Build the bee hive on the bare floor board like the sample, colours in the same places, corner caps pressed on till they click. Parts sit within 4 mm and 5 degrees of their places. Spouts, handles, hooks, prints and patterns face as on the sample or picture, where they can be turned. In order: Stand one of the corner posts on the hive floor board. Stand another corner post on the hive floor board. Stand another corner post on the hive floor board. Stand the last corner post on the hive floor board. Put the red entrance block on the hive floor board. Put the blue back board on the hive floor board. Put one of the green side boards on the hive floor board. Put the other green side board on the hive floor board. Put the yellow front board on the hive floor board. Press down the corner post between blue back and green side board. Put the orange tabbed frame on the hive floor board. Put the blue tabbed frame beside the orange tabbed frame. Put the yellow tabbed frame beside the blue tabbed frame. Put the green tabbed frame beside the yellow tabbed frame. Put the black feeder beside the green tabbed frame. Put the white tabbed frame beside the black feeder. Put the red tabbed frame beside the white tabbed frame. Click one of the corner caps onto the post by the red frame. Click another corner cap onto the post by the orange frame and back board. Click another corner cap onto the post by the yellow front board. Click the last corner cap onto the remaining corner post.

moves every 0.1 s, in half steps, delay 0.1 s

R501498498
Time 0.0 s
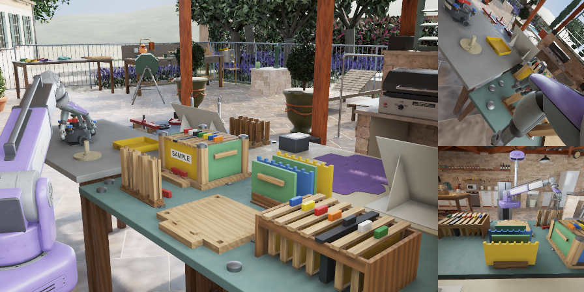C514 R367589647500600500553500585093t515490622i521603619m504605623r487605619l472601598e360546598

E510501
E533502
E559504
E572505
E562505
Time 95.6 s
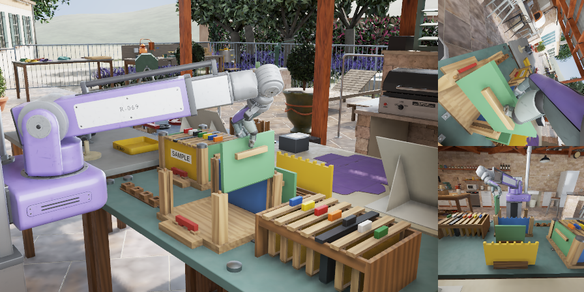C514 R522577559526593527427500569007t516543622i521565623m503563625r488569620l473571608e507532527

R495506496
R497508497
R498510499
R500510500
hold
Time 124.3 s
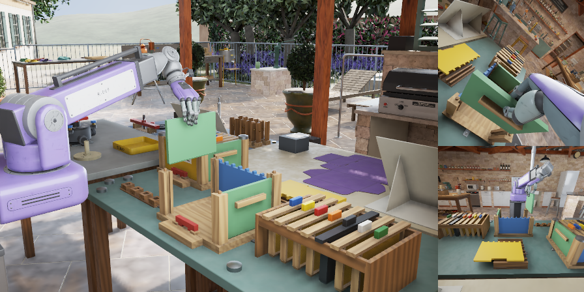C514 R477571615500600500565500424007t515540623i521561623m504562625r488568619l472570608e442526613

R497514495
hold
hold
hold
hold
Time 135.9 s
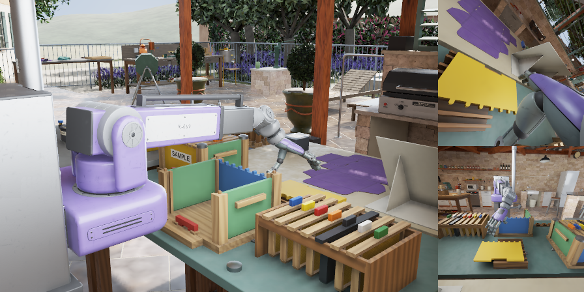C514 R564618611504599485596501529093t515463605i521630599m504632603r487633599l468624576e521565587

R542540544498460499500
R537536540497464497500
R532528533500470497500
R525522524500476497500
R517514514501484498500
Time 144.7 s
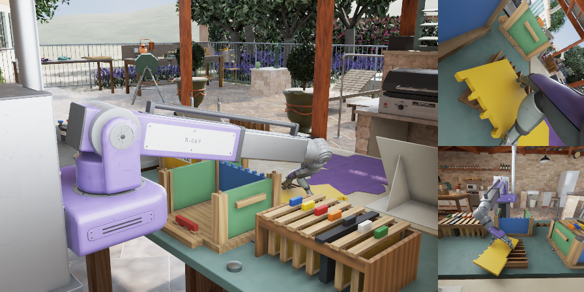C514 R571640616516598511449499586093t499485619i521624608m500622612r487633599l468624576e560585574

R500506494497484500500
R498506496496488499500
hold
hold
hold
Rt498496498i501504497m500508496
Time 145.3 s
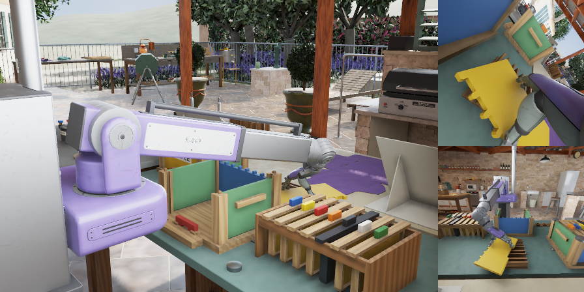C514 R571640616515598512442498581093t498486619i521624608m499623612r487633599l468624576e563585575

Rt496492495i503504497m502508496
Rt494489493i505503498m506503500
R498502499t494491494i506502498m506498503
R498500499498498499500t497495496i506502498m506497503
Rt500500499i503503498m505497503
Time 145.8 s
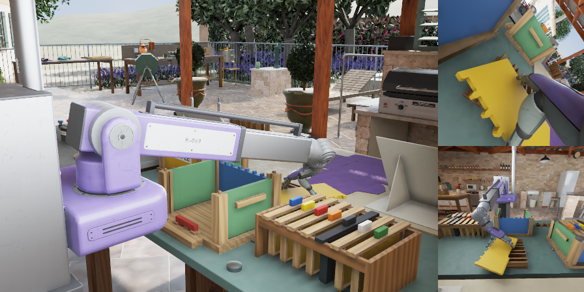C514 R571641616515598512441499581093t492476613i526629604m502629610r487633599l468624576e563585575

Rt501502502i499502498m505497503
Rt501503502i496501499m503497503
Ri496500500m501497503
Rt499502500m499497503
Rt499501500i499499501m498497503
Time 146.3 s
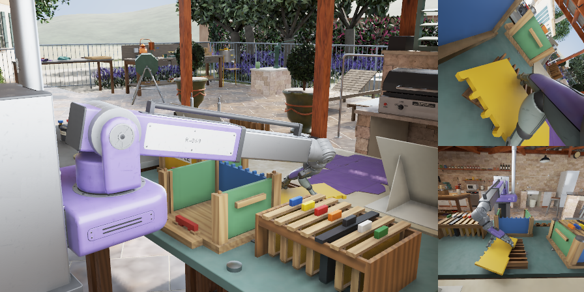C514 R571640616515598513441498581093t494477614i524632602m504630611r487633599l468624576e563585575

Rt499499499m497497503
Rt497500499m497498503
R500498500t496500499m497499502
R500484500t499499499m499501500
R500466500t499500500m501502499
R500446497t501500500m503503497
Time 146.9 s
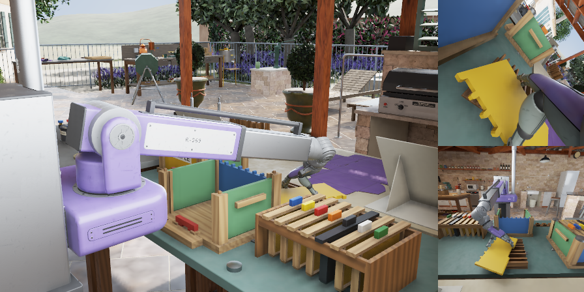C514 R571639616515598512441499581093t491477613i524631603m500631613r487633599l468624576e563584575

R500442497t501498500m503502499
R500454497i501500499
R498474499m502499501
R498486499t500497498m501499501
Ri500499501
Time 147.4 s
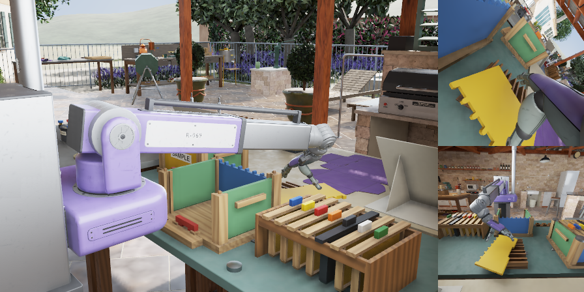C514 R571629616515598511441500581093t492480615i525630602m504633611r487633599l468624576e562575575

R500498497i500498503
Rt500498499
Rt500498499i500501499
hold
Ri500501500
Rt505503503i499493505m500496503r500498502
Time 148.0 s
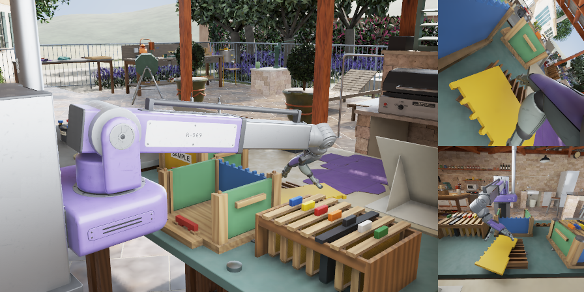C514 R571629616515598511441500581093t492475612i525630603m504632612r487633599l468624576e562575575

Rt513508507i498483512m500487507r500494507l501497505
Rt519512509i497477514m500479510r500486512l501492510
Rt518512507i497480511m500478508r500480515l502485516
Rm500485504r500478513l502484515
Rr500486508
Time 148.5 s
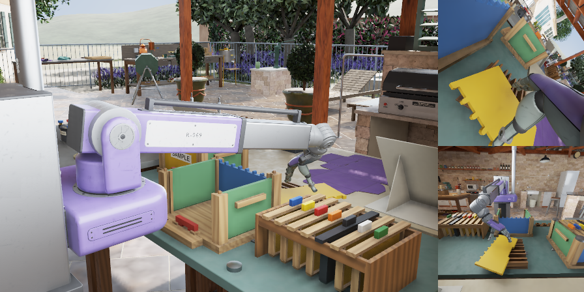C514 R571629616515598511441500581093t512487622i521606618m504610622r487616614l470613589e562575575

Rt503501500i500499500l501494505
Rt501501499l501496503
R500490497t499503499i500497501m500496500r500494500l501494504
R500478497t499507499i500494502m500493500r500491500l501493504
R500464497498508499500t499509500i500491503m500490501r500489500l501492504
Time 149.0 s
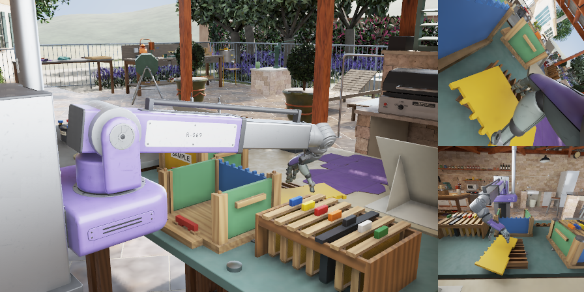C514 R571628616515598511441500581093t515492622i521602620m504603623r487603619l472601599e562574575

R501456496494518498500t500511500i500490502m500489500r500489500l500492504
R502460494491528495500t500511500i500490502m500489500r500489500l500493503
R504476495488536495500t500511500i500490501m500489500r500489500l500494503
R505492494487540497500t500510500i500490501m500489500r500489500l500493502
R505500494487542497500t500508500i500490500m500489500r500489500l500492503
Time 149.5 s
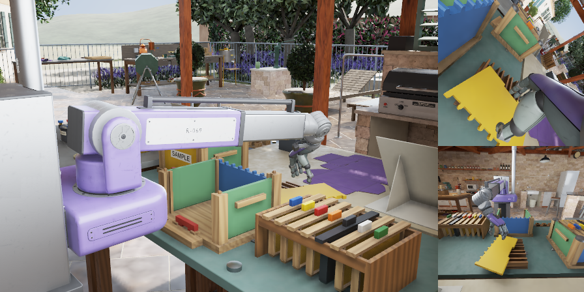C514 R572621615519598501458507591064t515508622i521587623m504587623r487585619l472590604e558566575

R505502494487540497500t500506500i500490500m500489500r500495500l500492502
R505504494486540498500t500505500i500495500m500495500r500495500l501494502
R505504494486540498500t500506500i500495500m500496500r500497500l501493501
R507504492486542498500t500499500i500499500m500499500r500497500
R505502494486542501500t500505499i500494500m500495499
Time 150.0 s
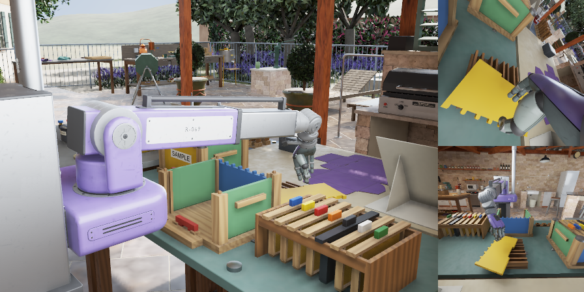C514 R573622613518597483492519598042t515518622i521575623m504575623r487575619l473578607e552565578

R508502494486542501500t500497500i500499500m500499500
R508504494486540504500t500501500
R507504492486540504500t500502500i500500499m500501500
R509504492488540505500t501516497i500493499m500497499
R509504492488540505500t500502500i500501500m500501500
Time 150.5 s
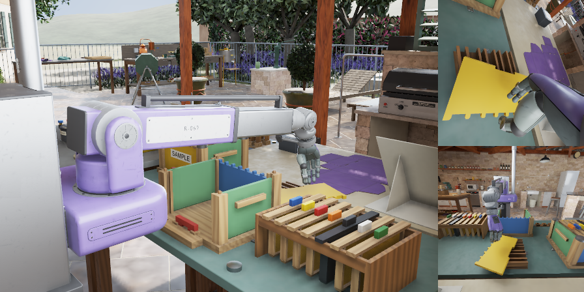C514 R575623611506594467525530592039t515519622i521573622m504573623r487575619l473576607e550564584

R509504492486542507500t499499500m500501500
R508504491486542507500i500504501
R511502491488542508500
R511504491489542509500
R511504491491542511500
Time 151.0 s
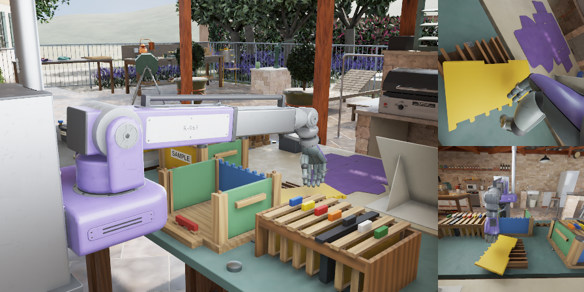C514 R577624609487590459552542575038t515521622i521574623m504574623r487575619l473576607e553565590

R509504489491540511500
R509504489491540511500
R509504489491540511500
R509504489492540512500
R510504488494540513500
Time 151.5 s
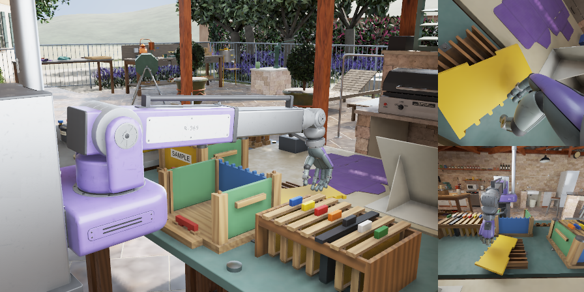C514 R578626607465585460569552550038t515521622i521574623m504574623r487575619l473576607e559566594

R510504488494542513500
R510504488495542515500
R510504488497540513500
R509504487498540514500
R509504487498540514500
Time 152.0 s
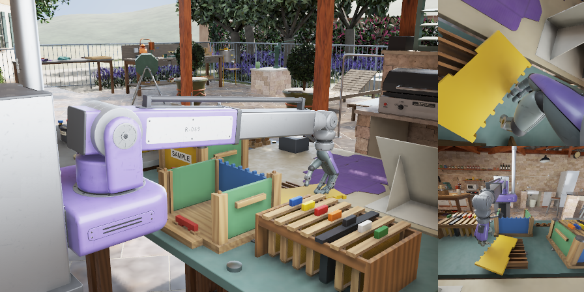C514 R580627605443578473575562522038t515521622i521574623m504574623r487575619l473576607e569568594

R509504487498542514500
R510504485500540513500
R509504484501540514500
R507504485504540514500
R507504485504542514500
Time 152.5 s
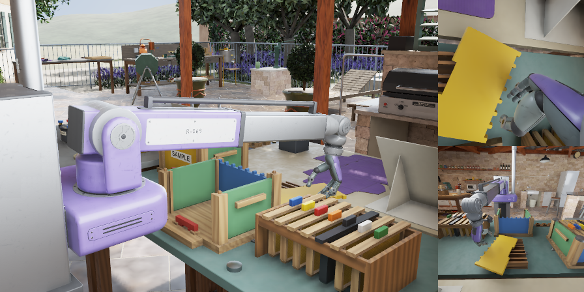C514 R582629603429570495570571496038t515521622i521574623m504574623r487575619l473576607e577570589

R507504485504542514500
R507506485504542514500
R506506484507540514500
R506506484507542514500
R505504485508542512500
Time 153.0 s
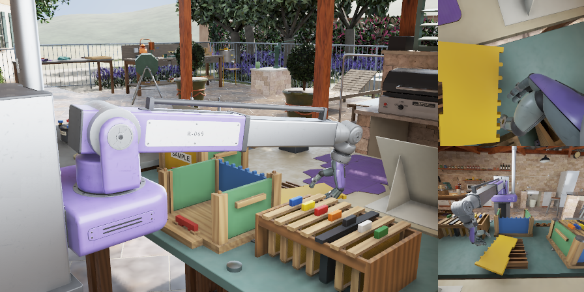C514 R583630601424561524556579477038t515521622i521574623m504574623r487575619l473576607e583573580

R506504484508540512500
R505504485509540511500
R503506484509542511500
R500508487511542509500
R499510489511540509500
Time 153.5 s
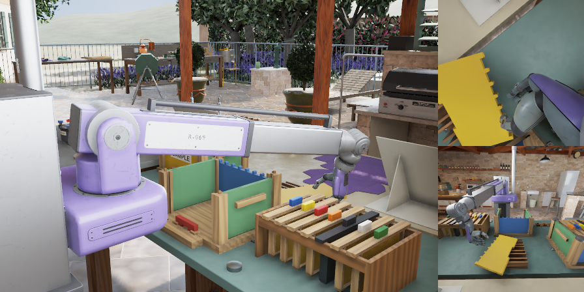C514 R585631599433551554538586466038t515521622i521574623m504574623r487575619l473576607e584577568

R499510492512540508500
R495510493512540508500
R494510492513540506500
R495510493512538505500
R497508495510534503500
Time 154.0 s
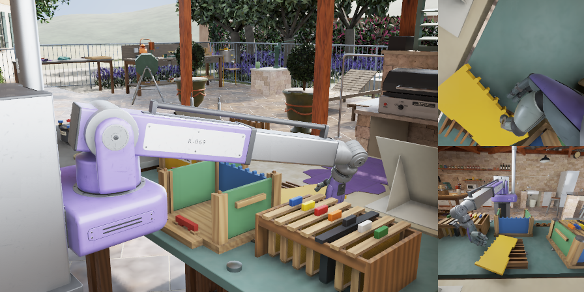C514 R585634598452540578520592465038t515521622i521574623m504574623r487575619l473576607e579582557

R495506496509528502500
R494504498507520501500
R496502499504514501500
hold
R500500497
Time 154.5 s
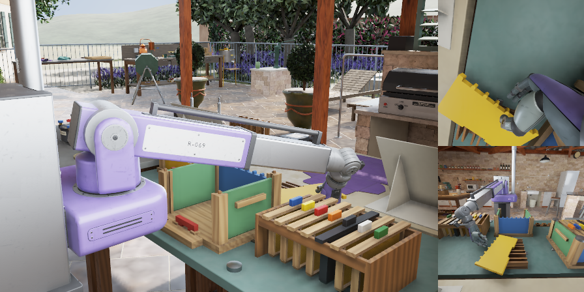C514 R585635598468535588512594467038t515521622i521574623m504574623r487575619l473576607e572586552

hold
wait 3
R497508503503500500500
R495518509504500501500
R492524519504500501500
R489522528504500501500
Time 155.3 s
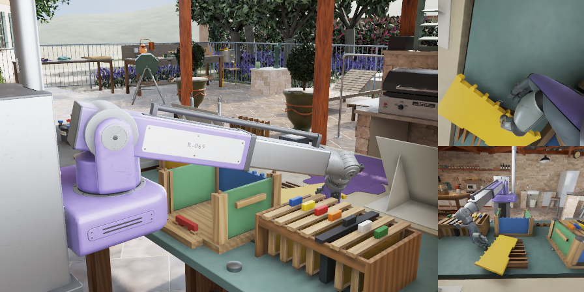C514 R585638600468533589512594469038t515521622i521574623m504574623r487575619l473576607e572588551

R486514535504500501500
R484504537506500502500
R486500535
R487498531504500501500
R489498525504500501500
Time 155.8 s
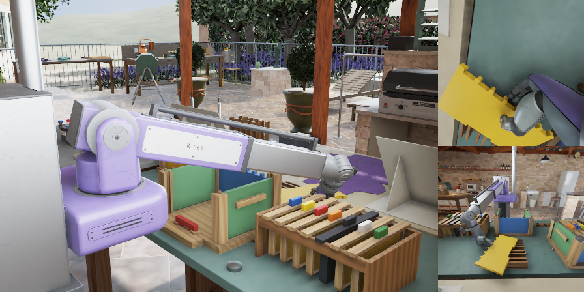C514 R581641608467530590510596472038t515521622i521574623m504574623r487575619l473576607e570592557

R493498518
hold
R497498503
hold
R498498499
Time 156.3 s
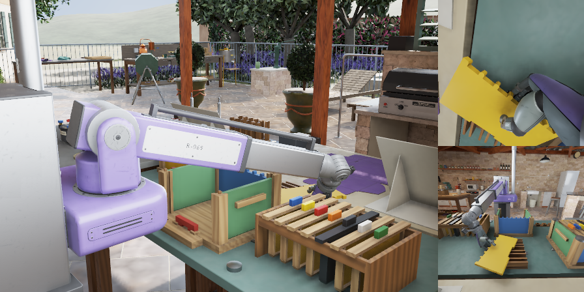C514 R580641612467528590510596474038t515521622i521574623m504574623r487575619l473576607e570593560

hold
Rt500514500i501494500m500494501
Rt500518500
Rt501519499i501493500m499494501
Rt501513499i500492499m500492500
Rt502514497i499490498m500492499
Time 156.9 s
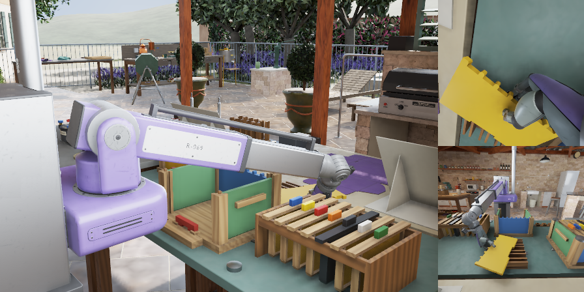C514 R580641612467528590510596474018t515535622i522568623m504568624r487575619l473576607e569593560

Rt503521493i499488498m500491499
Rt504524491m500490498
Rt504525490m501490498
R498500499500500500500t503526489m501489496
hold
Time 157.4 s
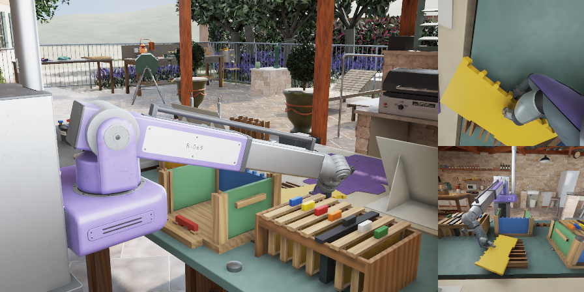C514 R580640612467527590509596474009t515537623i522563623m503560624r487575619l473576607e570593560

Rt502527489
hold
hold
R499488502496500499500
R497474503493500496500
R496458507488500495500
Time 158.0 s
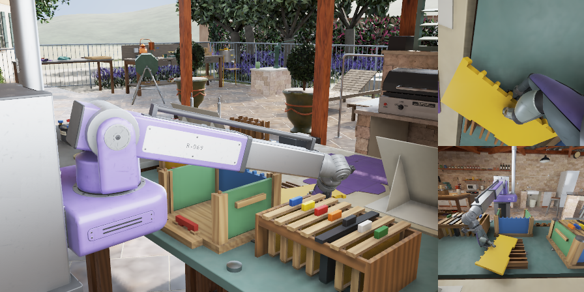C514 R580639612467528590509596474009t515538624i522563623m504560624r487575619l473576607e570593560

R495450509488500495500
R495450512485500495500
R494454513484500494500
R494462513482500493500
R495470512482500493500
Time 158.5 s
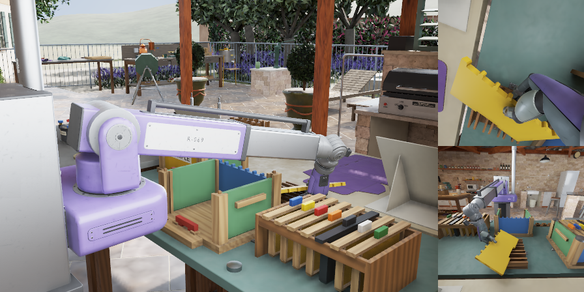C514 R579629614468539586513592463007t515540624i522561623m504561625r487575619l473576607e567580566

R495476509484500494500
R495476509484500494500
R494478510484500494500
R495478509484500494500
R495478512484500494500
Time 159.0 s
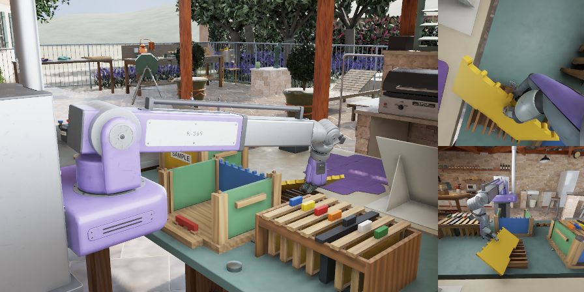C514 R578625617471553580518585450007t515540624i522562623m504561625r487575619l473576607e564572574

R495480512482500493500
R495482512482500493500
R492480512484500494500
R494480513484500494500
R494482513484500494500
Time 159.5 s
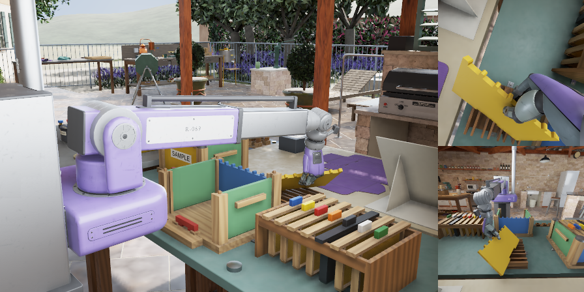C514 R577621620474566571523576439007t515540624i522562623m504561624r487575619l473576607e561565583

R494482513484500494500
R494482513484500494500
R493482515482500493500
R493484515482500493500
R493484515484500494500
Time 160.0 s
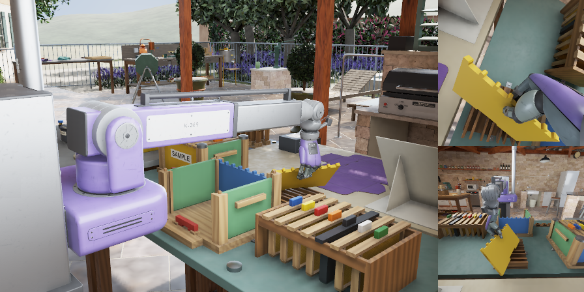C514 R576618623478577560527564428007t515540624i522562623m504561624r487575619l473576607e558560594

R494484516484500494500
R494486516484500494500
R493486518482500493500
R491486516484500494500
R493488515484500494500
